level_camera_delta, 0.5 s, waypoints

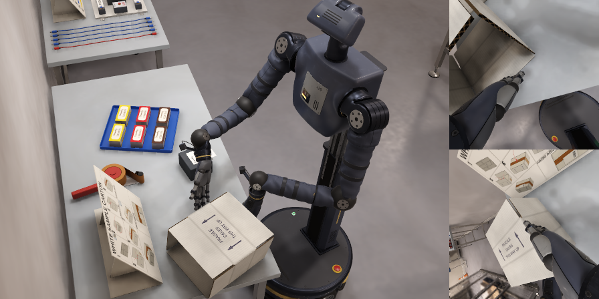R -13 1400 1147, 58 10 -81, -48 85 -24, 29, tips 56 104 74, 27 142 99, 5 154 101, -18 145 98, -40 123 84. L 166 1594 1218, 47 83 31, 68 -56 47, 29, tips 55 -104 75, 26 -140 101, 5 -154 101, -17 -145 98, -40 -123 85. Base. Camera 1648, 1 71 70, 100 -2 0

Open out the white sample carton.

R532525437512499504498t500500501i500501498m501498502r500500500l500500501 L504505505504502496485t500500500i501497496m507511511r500500500l500500500 B500500500
